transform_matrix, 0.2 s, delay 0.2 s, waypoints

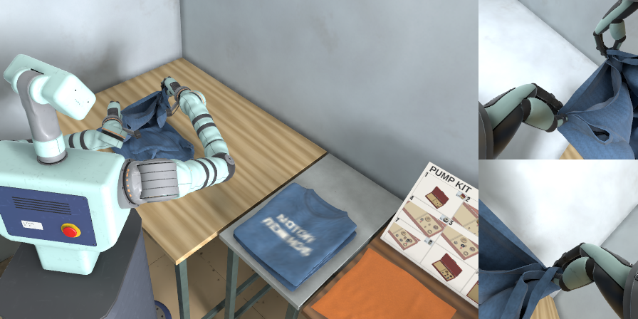R 673 -97 212, 53 45 -72, 54 47 70, 0, tips 14 36 102, 18 48 105, 3 47 104. L 511 38 207, 65 24 -72, -67 -26 -69, 0, tips 14 -34 103, 18 -46 105, 4 -46 104. Base. Camera -652 -495 1174, 72 5 -69, 12 -99 5
right matrix: -0.650 0.545 0.530 0.673 0.760 0.466 0.453 -0.097 -0.001 0.697 -0.717 0.212; gripper: 0.000; thumb: 0.014 0.036 0.102; index: 0.018 0.048 0.105; middle: 0.003 0.047 0.104
left matrix: 0.352 -0.674 0.649 0.511 -0.936 -0.256 0.242 0.038 0.003 -0.693 -0.721 0.207; gripper: 0.000; thumb: 0.014 -0.034 0.103; index: 0.018 -0.046 0.105; middle: 0.004 -0.046 0.104
base: 0.000 0.000 0.000

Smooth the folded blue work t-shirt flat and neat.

right matrix: -0.648 0.528 0.549 0.663 0.762 0.452 0.463 -0.109 -0.004 0.719 -0.695 0.193; thumb: 0.015 0.048 0.097; index: 0.017 0.036 0.100; middle: 0.003 0.043 0.102
left matrix: 0.353 -0.652 0.671 0.502 -0.936 -0.242 0.257 0.026 -0.006 -0.718 -0.696 0.188; thumb: 0.015 -0.050 0.096; index: 0.017 -0.034 0.100; middle: 0.004 -0.042 0.102
base: 0.000 0.001 0.000
